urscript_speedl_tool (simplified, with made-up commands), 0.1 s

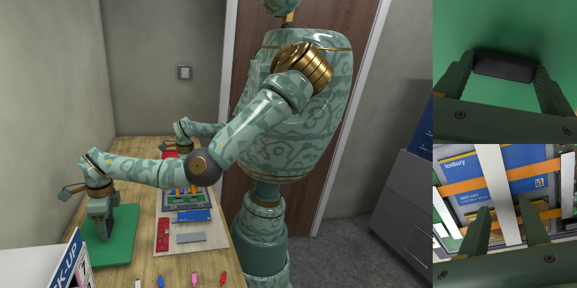R -96 496 779, 1 100 0, -19 0 98, 34. L -294 511 517, 0 100 0, -20 0 98, 69. Base. Camera 549, 3 40 92, 100 -6 0

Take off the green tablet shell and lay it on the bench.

right: speedl(in_tool([-0.002, -0.012, 0.074, 0.00, 0.00, 0.00]), a=5)
right: rq_move(175)
left: speedl(in_tool([0.005, -0.001, 0.048, 0.00, 0.00, 0.00]), a=5)
left: rq_move(114)
set_base([0.000, 0.000, 0.00])
